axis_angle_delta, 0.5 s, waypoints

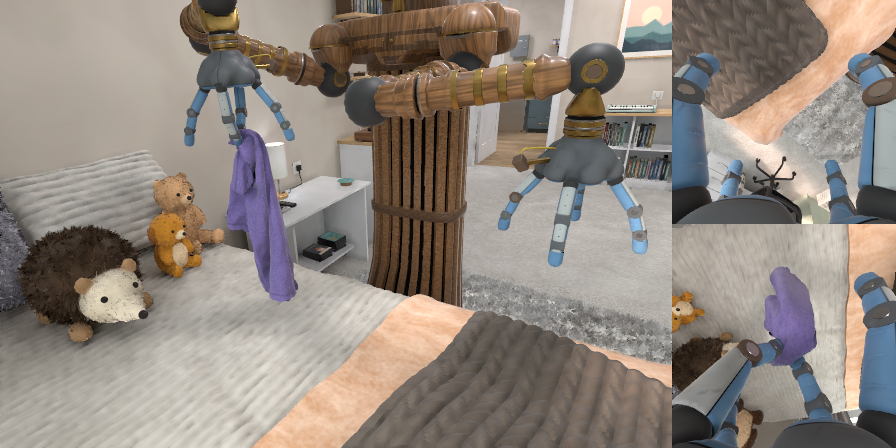R 711 -52 480, 0 0 -100, 85 52 0, 1, tips 0 -8 180, 116 0 177, 3 12 180, -115 0 177. L 518 594 300, 0 0 -100, 0 -100 0, 195, tips 0 110 179, 110 0 179, 0 -110 179, -110 0 179. Base. Camera 1304 660 618, -74 -56 -37, -59 81 -7

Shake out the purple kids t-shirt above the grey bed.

right position: 0.6 0.2 -0.8; rotation: 0.00 -0.02 -1.00 17.3; gripper: 0.0; thumb: 0.0 3.3 -2.5; middle: -0.3 -4.5 -3.7; ring: 0.0 0.0 0.0
left position: 0.1 0.1 0.0; rotation: 0.19 -0.98 0.07 0.1
base: 0.0 0.0 0.0
